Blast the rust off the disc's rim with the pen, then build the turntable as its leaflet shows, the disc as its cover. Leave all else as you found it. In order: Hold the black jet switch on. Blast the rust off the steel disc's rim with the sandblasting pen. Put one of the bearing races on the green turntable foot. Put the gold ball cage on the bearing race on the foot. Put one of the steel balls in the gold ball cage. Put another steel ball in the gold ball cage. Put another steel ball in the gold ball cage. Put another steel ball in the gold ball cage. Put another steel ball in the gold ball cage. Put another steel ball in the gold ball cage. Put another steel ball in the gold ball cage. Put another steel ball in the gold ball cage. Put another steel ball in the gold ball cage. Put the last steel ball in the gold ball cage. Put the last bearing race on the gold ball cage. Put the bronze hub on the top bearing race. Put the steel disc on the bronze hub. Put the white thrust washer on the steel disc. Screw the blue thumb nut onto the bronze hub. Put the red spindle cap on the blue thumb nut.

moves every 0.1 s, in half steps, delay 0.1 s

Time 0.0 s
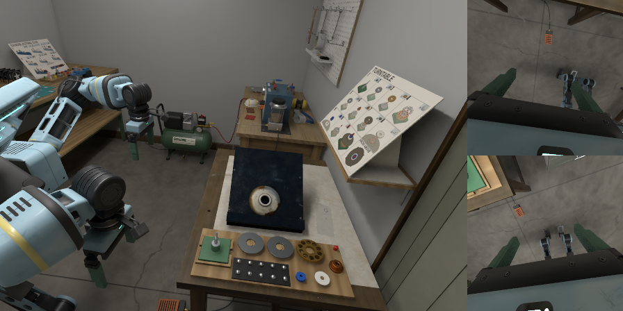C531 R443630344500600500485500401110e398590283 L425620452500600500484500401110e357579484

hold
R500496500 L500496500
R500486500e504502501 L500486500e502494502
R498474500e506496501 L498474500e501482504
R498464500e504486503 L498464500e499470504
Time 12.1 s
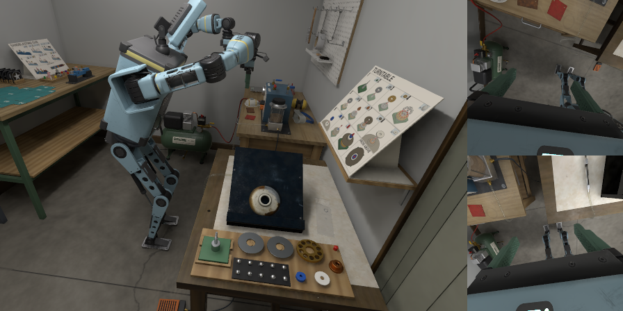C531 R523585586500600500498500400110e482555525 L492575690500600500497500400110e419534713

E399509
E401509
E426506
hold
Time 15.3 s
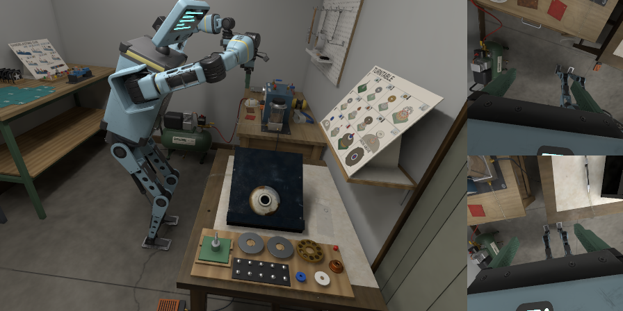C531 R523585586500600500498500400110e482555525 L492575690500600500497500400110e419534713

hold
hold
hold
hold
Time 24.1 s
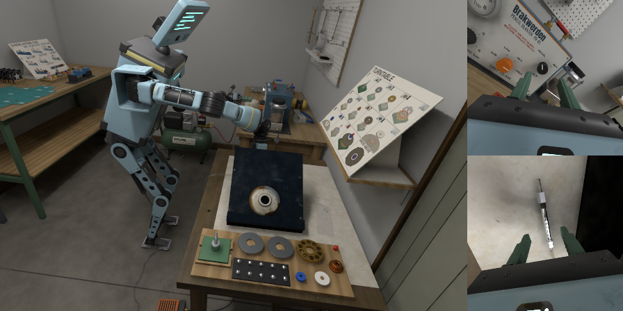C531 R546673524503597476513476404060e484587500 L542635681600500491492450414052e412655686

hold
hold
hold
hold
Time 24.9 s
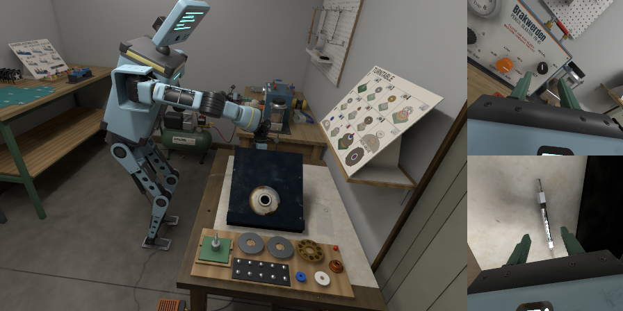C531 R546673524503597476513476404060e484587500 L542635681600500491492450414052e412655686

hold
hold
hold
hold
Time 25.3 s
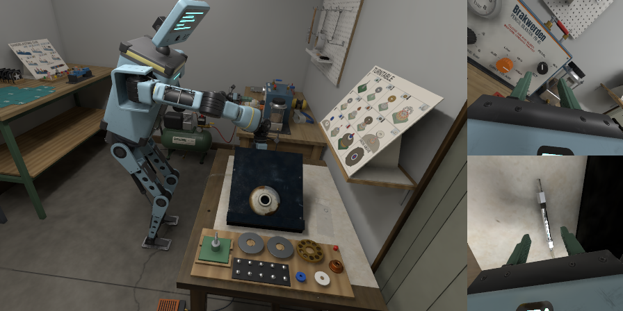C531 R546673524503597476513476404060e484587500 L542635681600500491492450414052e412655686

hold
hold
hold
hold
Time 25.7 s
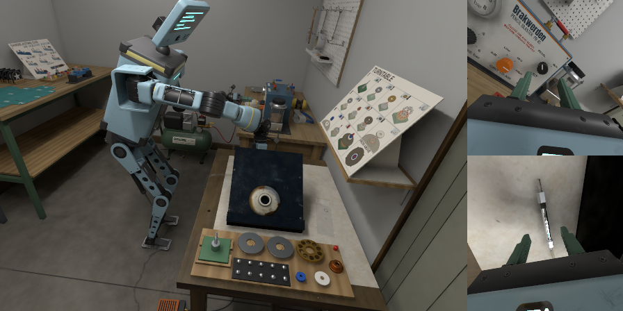C531 R546673524503597476513476404060e484587500 L542635681600500491492450414052e412655686

hold
hold
hold
hold
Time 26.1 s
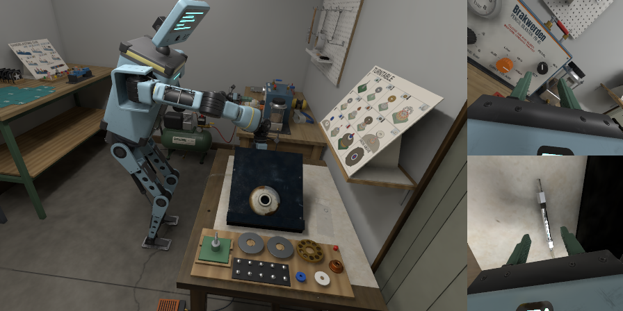C531 R546673524503597476513476404060e484587500 L542635681600500491492450414052e412655686

hold
hold
hold
hold
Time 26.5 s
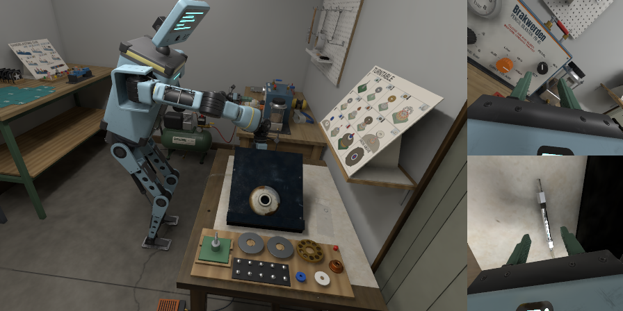C531 R546673524503597476513476404060e484587500 L542635681600500491492450414052e412655686

hold
hold
hold
hold
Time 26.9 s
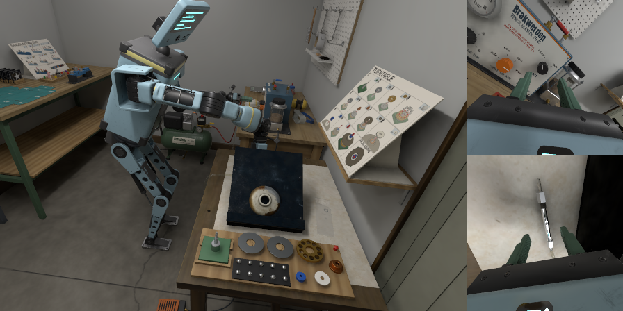C531 R546673524503597476513476404060e484587500 L542635681600500491492450414052e412655686

hold
hold
R499506496501500496492 L514504499
R498514492504502491475 L532508496498500500495
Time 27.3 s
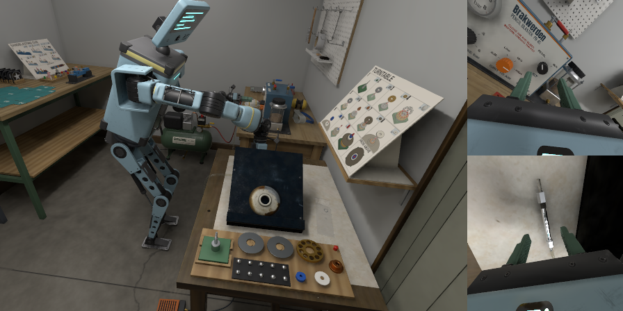C531 R546673524504597476513476404060e484587500 L542635681600500491492450414052e412655686

R499524488509502486500 L556510495
R499532486514502480487 L572512493500498500500
R496540484512502483500 L572510493
R497544486509502487500 L560506494
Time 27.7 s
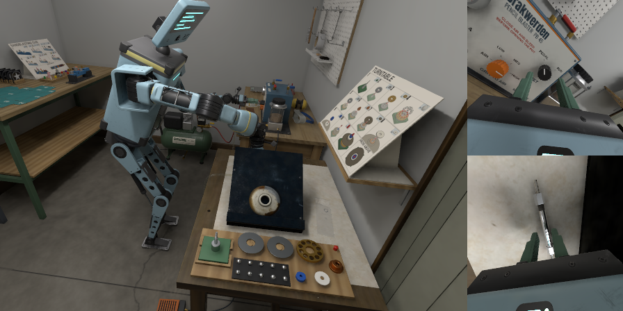C531 R545678521515597483509482402026e482587493 L555638679600500491492450414047e423655684

R498536492 L542502496
R499524496e501508504 L526500498
R500512498 L512500499
hold
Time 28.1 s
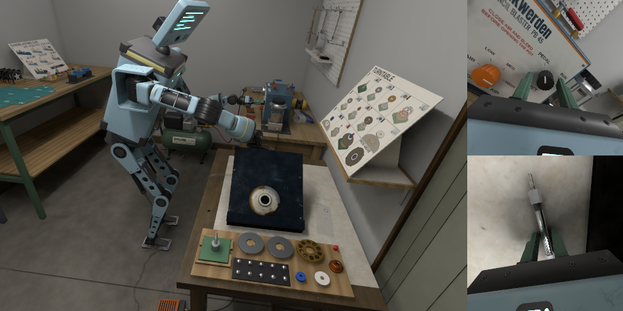C531 R545685520518597486508484402026e481591490 L563638679600500492493450414047e432653683

hold
R500504500500500500481 L500500500500500500475
hold
hold
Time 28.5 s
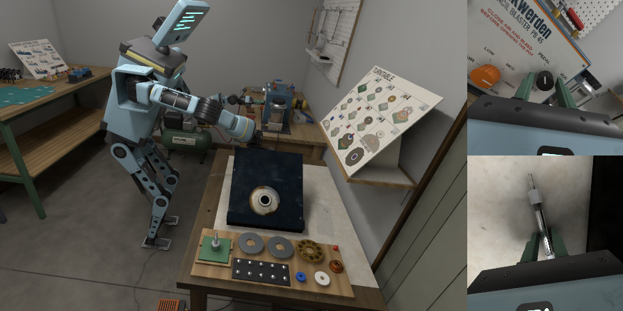C531 R545685520518597486508485401019e481590490 L563638679600500492493450414036e433653683

hold
R501500498
R500486500
R501464504
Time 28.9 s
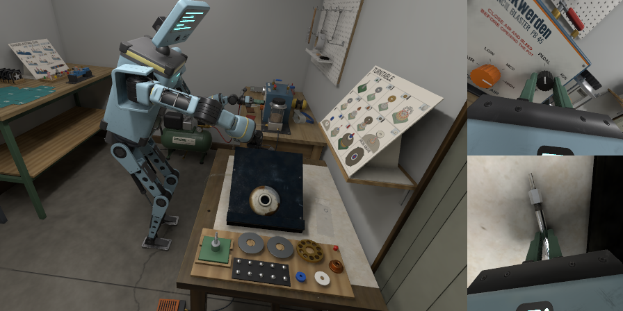C531 R545685520518597486508484402012e481591490 L563638679600500492493450414032e433653683

R502432510498498500500
R500408510498496500500
R500394510496494501500e495434489
R502390508497492503500e494434493
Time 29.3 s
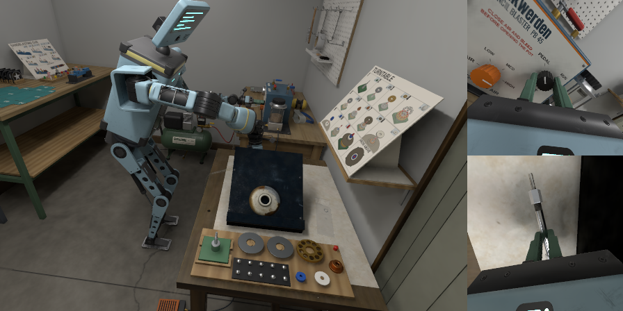C531 R545672521519597485509483402012e480583487 L563638679600500492493450414032e432653683

R503386505495492503500e490436494
R503386503495492503500e491440498
R501386506495490503500e490440500
R501386506495490503500e488442503
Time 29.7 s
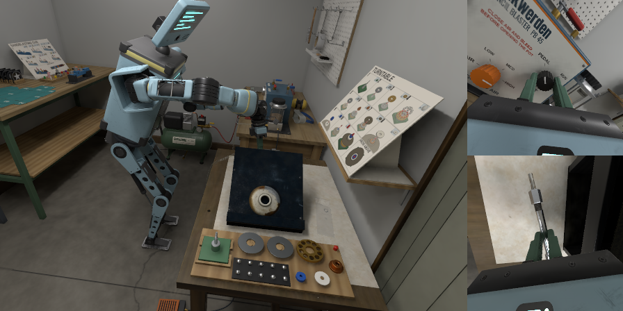C531 R545646522518597483516480403012e478569486 L563638679600500491493450414032e432652683

R501386506495490503500e489446507
R502386501495488503500e489452507
R504390489493484504500e489454507
R508398473491480504500e486458503
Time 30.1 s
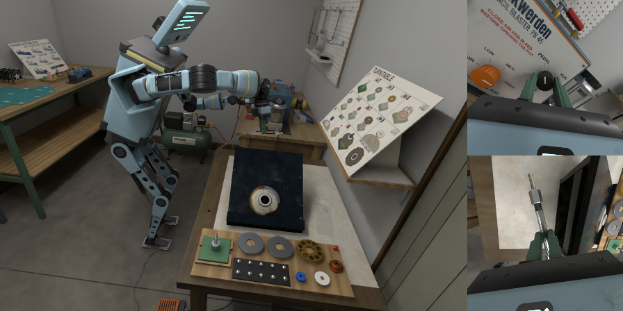C531 R545622523518596481525476406012e476558486 L563638679600500491492450414032e432652683

R513426452486472503500e486472493
R514458431484468504500e485488479
R519488417484466502500e484500469
R520514411484466502500e482512461
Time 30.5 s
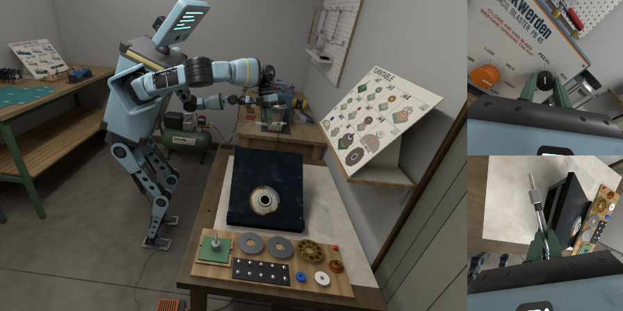C531 R548608514519595476542470414012e472552484 L563638679600500491493450414032e432652683

R519528409484464502500e484518461
R519528409484464500500
R519528409484464500500
R519528409484464502500
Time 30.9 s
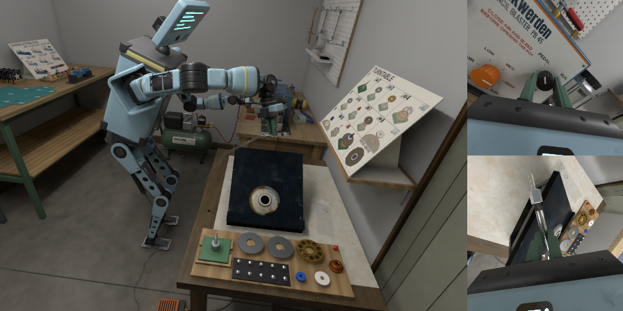C531 R553614492527592470564460435012e469555476 L563638679600500491492450414032e432652683

R519530409484464502500
R520530411484466500500e482522469
R520530411484466500500e483518473
R520528411484464502500e486522477
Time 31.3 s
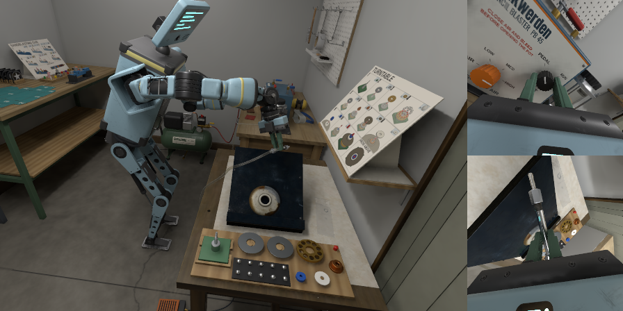C531 R557620472534588468579454458012e465561468 L563638679600500491492450414032e432652683

R520528411484464502500e486526477
R518528413485466499500e489528478
R515526424486470501500e490526484
R514514439488474501500e496520491
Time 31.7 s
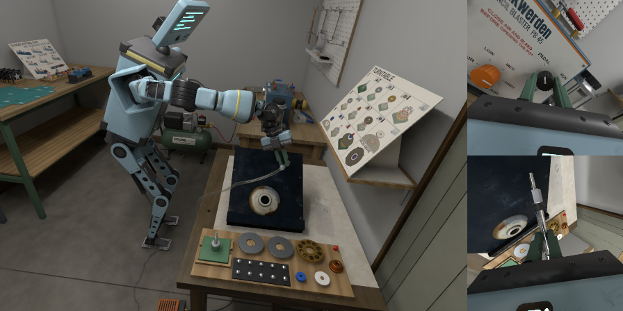C531 R561627453542585468586452484012e463566463 L563638679600500491492450414032e432652683

R509516459492482502500e497518495
R506506474496490499500e499510496
R502504489e500506498
R499500496498498500500
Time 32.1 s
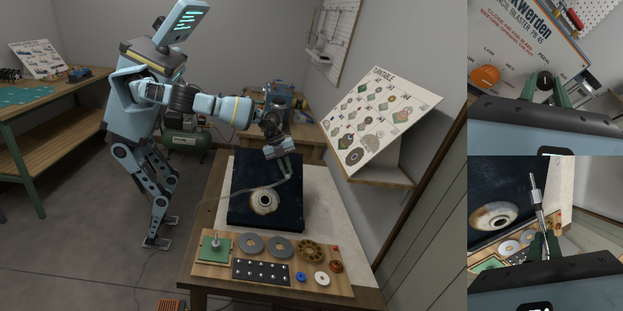C531 R563629445545584469588452497012e462570462 L563638679600500491493450414032e432652683

hold
hold
hold
hold
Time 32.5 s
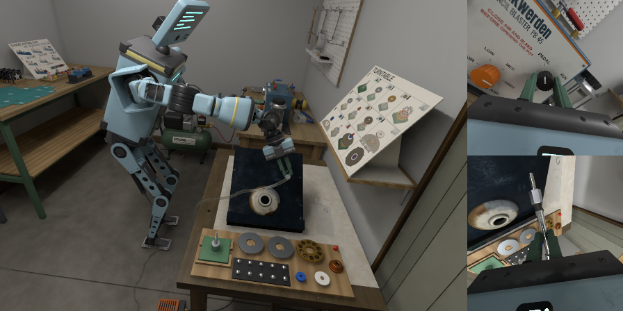C531 R563629445545584469588452497012e462570462 L563638679600500492493450414032e432652683

hold
hold
hold
hold
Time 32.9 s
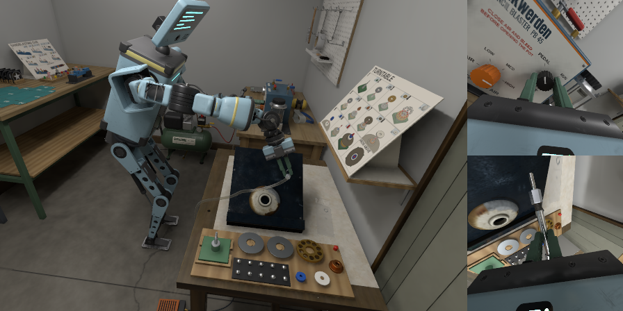C531 R563629445545584469588452497012e462570462 L563638679600500492493450414032e432652683

hold
hold
hold
hold
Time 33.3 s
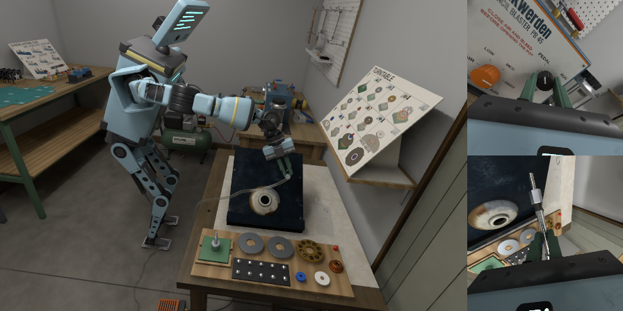C531 R563629445545584469588452497012e462570462 L563638679600500492493450414032e432652683

hold
hold
hold
hold
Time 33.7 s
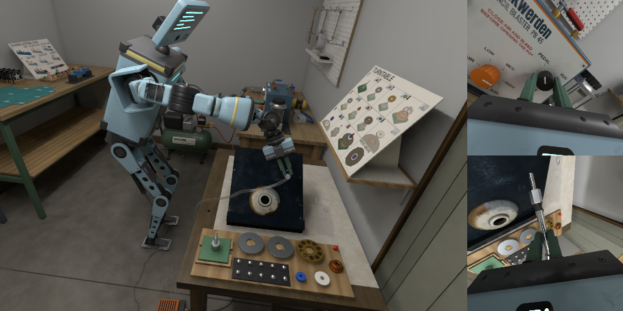C531 R563629445545584469588452497012e462570462 L563638679600500492493450414032e432652683

hold
hold
hold
hold
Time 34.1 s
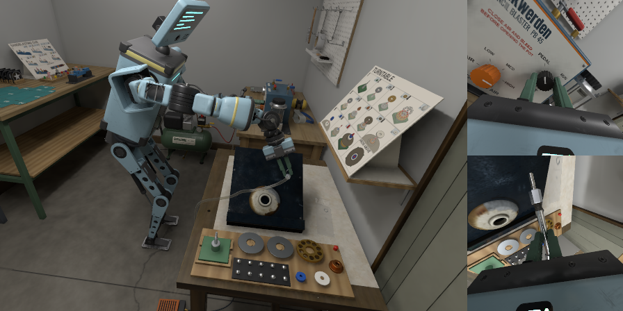C531 R563629445545584469588452497012e462570462 L563638679600500492493450414032e432652683

hold
hold
hold
hold
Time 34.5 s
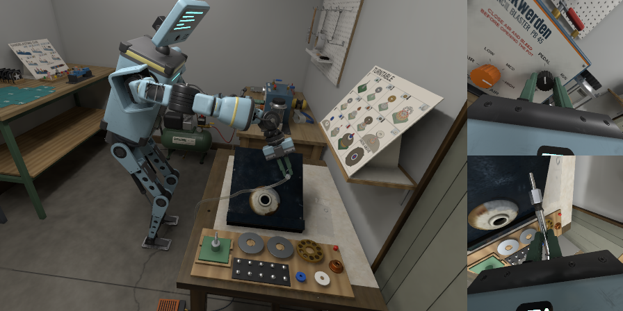C531 R563629445545584469588452497012e462570462 L563638679600500492493450414032e432652683

hold
hold
hold
R498496499494494499500
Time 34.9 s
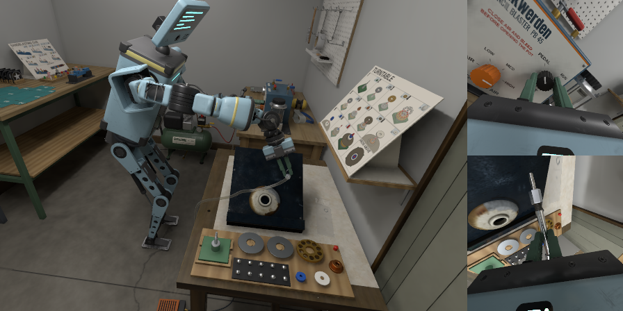C531 R563629445545584469588452497012e462570462 L563638679600500492493450414032e432652683

R494494493488488501500
R489490488480482503500
R484486485474476502500e478498476
R484486485470474503500
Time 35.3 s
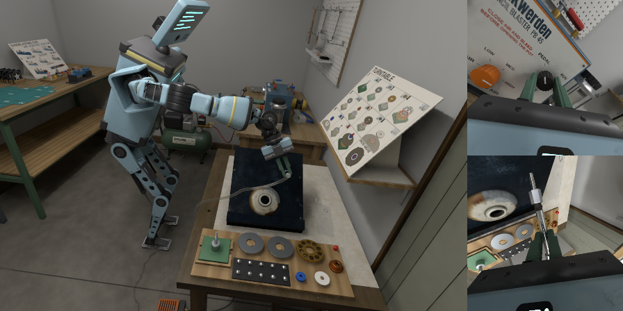C531 R561628443547580464588453511012e460569460 L563638679600500492493450414032e432652683

R484486485470474503500e476502477
R485484487472474503500e474506475
R484484485472476503500e472506476
R484486485470476503500e473500480
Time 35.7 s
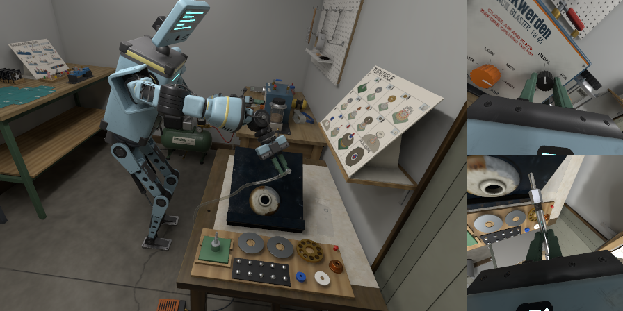C531 R558625440553573457584460537012e454570455 L563638679600500492493450414032e432652683

R485490489472476503500
R486504501478478501500
R485526514482484502500e482520486
R490530519e494522493
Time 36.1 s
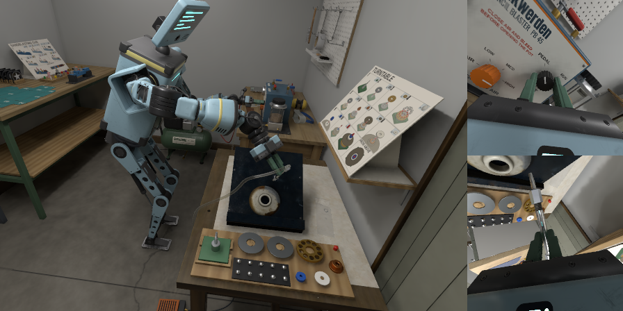C531 R555625439560565453577470557012e448570451 L563638679600500492493450414032e432652683

R496522517e502512500
R498510511e500504500
R497506503
hold
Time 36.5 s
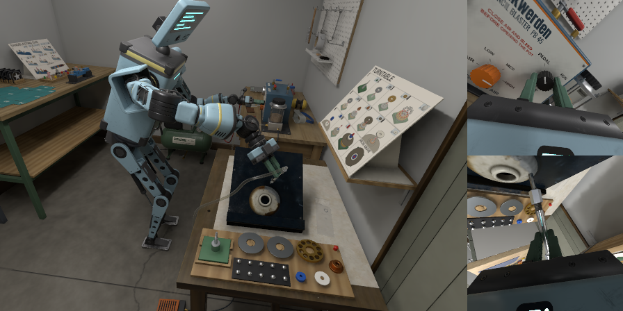C531 R554629442560564452576472558012e448573450 L563638679600500492493450414032e432652683

hold
hold
hold
hold
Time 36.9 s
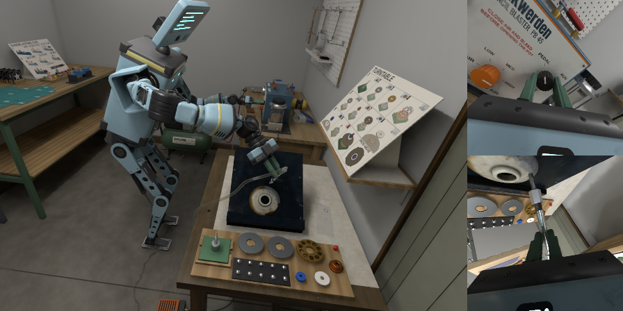C531 R553629442560564452576472558012e448574450 L563638679600500492493450414032e432653683

R500500500498498500500
hold
hold
hold
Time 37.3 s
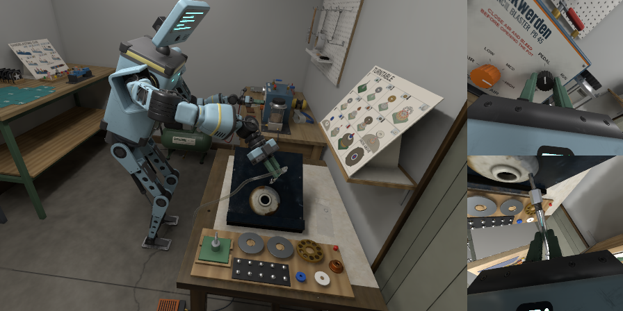C531 R553629442561564452576472559012e448574450 L563638679600500492493450414032e432653683

hold
L500500500530500497500
L500500500572500493500
L500500500599500491500
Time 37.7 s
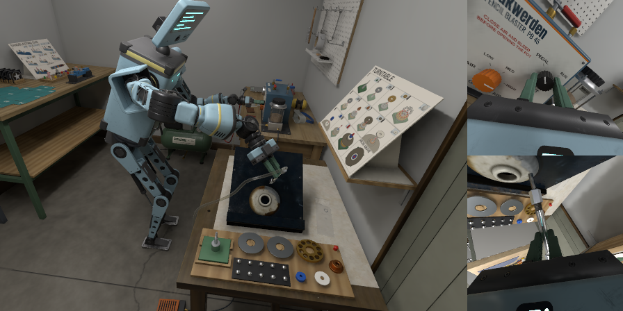C531 R553629442561564452576472559012e448574450 L563638679600500492492464407032e432652684

L500500500605500491500
L500500500605500491500
L500500500605500491500
L500500498605500491500
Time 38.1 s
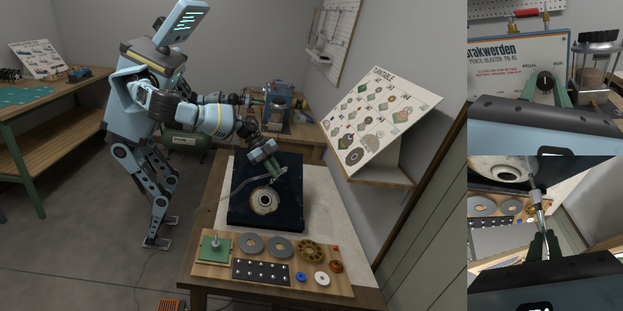C531 R553629442561564452576472559012e448574450 L563638679600499492493540409032e432648691

L500500498603500492500
R492500500 L500500498573500495500
R482500502 L500500498532500496500
R478500501
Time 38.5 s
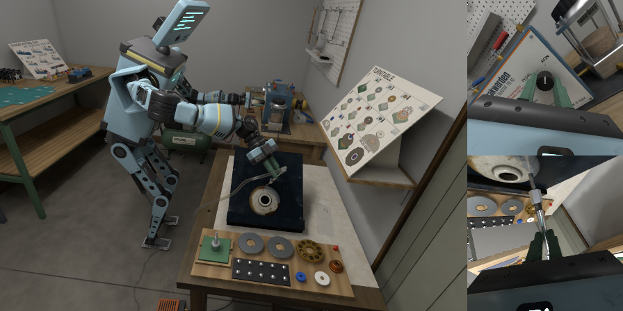C531 R552629442561564452576472559012e447574449 L563638679600499492496586449032e432644696

R477500499
R476502495
R476504495
R478504495
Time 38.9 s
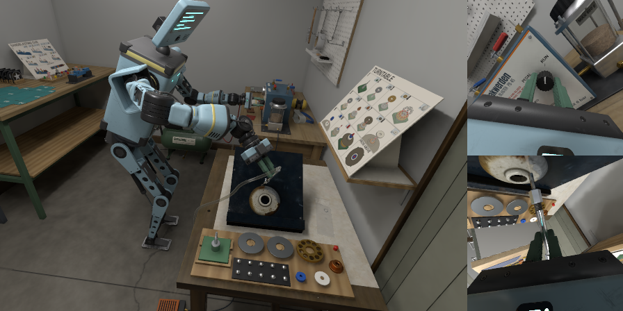C531 R547629442561564452576472559012e443574447 L563638679600499492496586450032e433644696

R480506494 L500500498500500500500
R480506493
R481508490
R483508490
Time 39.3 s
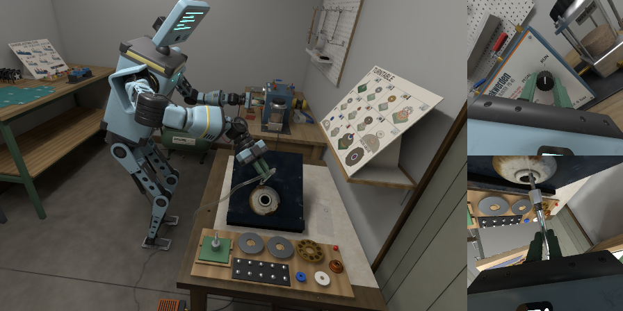C531 R543630440561564452576472559012e438575444 L563638679600499492496586450032e432644696

R483510490
R483510488
R484510485
R487510487
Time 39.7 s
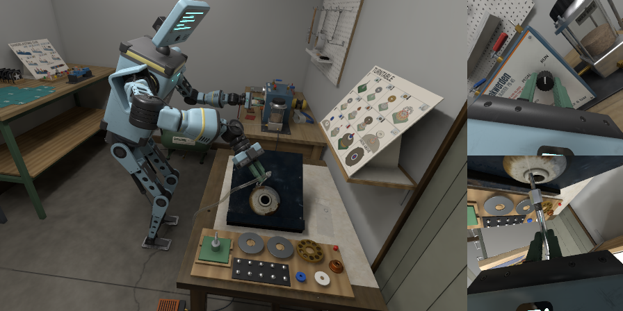C531 R539632438561564452576472559012e435577443 L563638679600500492496586450032e432644696

R488510484
R490512484
R492512483
R492512483
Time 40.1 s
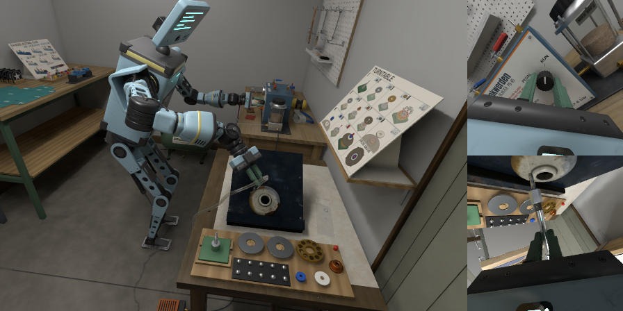C531 R537635435561564452576472559012e432578441 L563638679600500492496587450032e432644696

R492512483
R496512482
R498512482
R498512484
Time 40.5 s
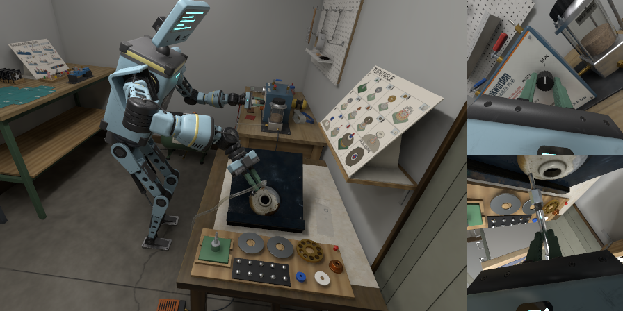C531 R536638431561564452576472559012e430579441 L563638679600500492496587450032e433644696

R500512484
R502512481
R502512483
R505510485
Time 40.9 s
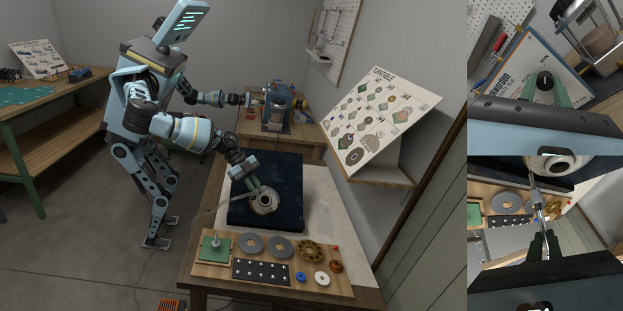C531 R536640427561564452576472559012e430580441 L563638679600500492496587450032e432644696

R506510484
R508512484
R508512484
R510510483
